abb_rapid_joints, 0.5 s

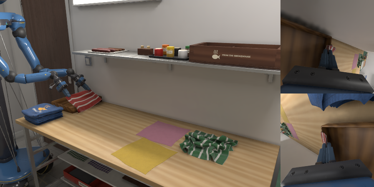R joints -37 22 71 -32 -67 -29, 610 50 128, 63 -14 -76, -72 25 -65, 4. L joints 3 16 77 -6 -50 -104, 690 266 129, 69 11 -72, 72 -27 64, 4. Torso joints 799. Base. Camera 1652 -1595 724, -23 93 -30, 97 24 -2
T_ROB_R: MoveAbsJ [-37.3,21.9,70.8,-32.3,-67.3,-29.3], vmax, fine, tool0;
T_ROB_R: g_MoveTo 3.5;
T_ROB_L: MoveAbsJ [3.1,16.5,77.2,-5.7,-49.9,-104.3], vmax, fine, tool0;
T_ROB_L: g_MoveTo 3.8;
Set_torso [799.5];
Set_base [0.0,0.0,0.0];

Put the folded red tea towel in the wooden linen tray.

T_ROB_R: MoveAbsJ [-40.5,19.2,70.7,-32.1,-67.9,-24.9], vmax, fine, tool0;
T_ROB_R: g_MoveTo 0.0;
T_ROB_L: MoveAbsJ [5.0,11.4,79.7,-4.4,-48.7,-107.5], vmax, fine, tool0;
T_ROB_L: g_MoveTo 0.0;
